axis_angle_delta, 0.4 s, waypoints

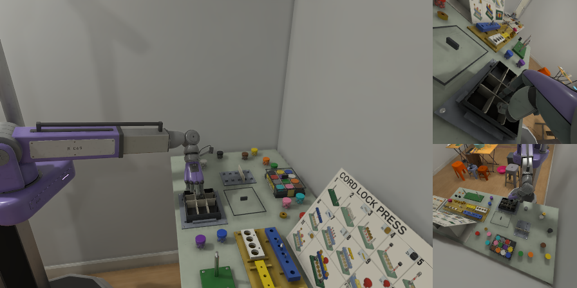R 632 237 842, 2 -1 -100, 32 -95 2, 6, tips 15 37 122, 23 57 122, 6 58 123, -8 29 65, -18 31 57. Base. Camera 823 -731 1539, -11 90 -43, 99 13 1

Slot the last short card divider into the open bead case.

position: 0.7 0.9 2.7; rotation: -0.02 0.02 1.00 3.8; gripper: 1.3; thumb: 0.0 -0.3 0.0; index: 0.0 0.4 0.0; middle: 0.0 0.3 0.0; ring: -0.1 0.2 0.9; little: 0.0 0.0 1.1
